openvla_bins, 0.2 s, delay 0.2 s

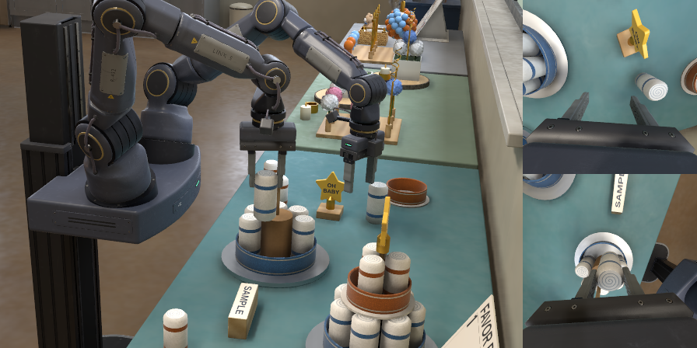R 10 14 1529, -3 93 36, -100 -1 -5, 46. L 231 20 1752, -3 93 36, 68 -24 69, 76. Base. Camera 781, 3 -93 -36

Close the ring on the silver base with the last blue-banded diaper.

128 129 128 128 128 128 94 144 122 147 128 127 127 175 128 128 128
